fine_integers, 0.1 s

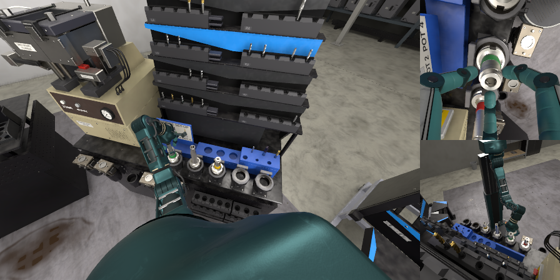R 571 -126 201, 0 0 -100, -33 95 0, 41, tips 0 -29 152, 25 15 152, -25 14 153. Base. Head -35 52. Camera 91 -43 835, 50 -35 -79, -57 -82 0
57081,-12599,20078,-5182,30975,-68,4115,0,-2882,15220,2521,1455,15215,-2486,1435,15261,0,0,0,-6118,9100

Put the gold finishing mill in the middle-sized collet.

57084,-12602,20677,-5182,30975,-67,4152,0,-2847,15216,2504,1514,15210,-2494,1451,15256,-1,0,0,-6091,9100
